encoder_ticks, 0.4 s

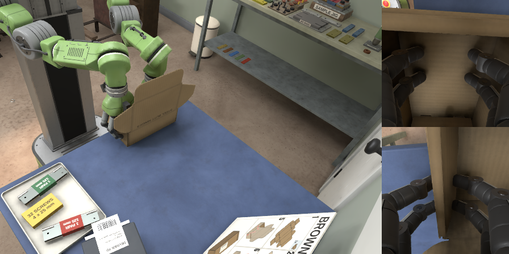R joints -15 -9 65 53 45 -130 -26, 525 -86 38, 10 0 -99, 4 100 0, 15, tips 18 -15 144, 18 15 145, -18 14 144, -18 -15 144. L joints -19 -4 62 47 49 -133 -113, 508 51 18, 0 0 -100, 100 -1 0, 53, tips 18 35 147, 18 -34 147, -18 -34 147, -18 35 147. Torso joints 716. Base. Camera 1033 -435 700, -41 58 -71, 71 69 16
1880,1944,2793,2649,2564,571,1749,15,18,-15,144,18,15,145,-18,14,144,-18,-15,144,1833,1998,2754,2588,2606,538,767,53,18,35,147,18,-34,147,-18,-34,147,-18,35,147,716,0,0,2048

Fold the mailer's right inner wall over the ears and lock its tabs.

1884,1946,2789,2648,2561,572,1744,0,18,-3,140,18,-9,134,-18,-9,134,-18,6,136,1833,2002,2742,2583,2599,544,766,55,19,34,146,18,-36,147,-18,-35,147,-18,38,148,715,0,0,2048
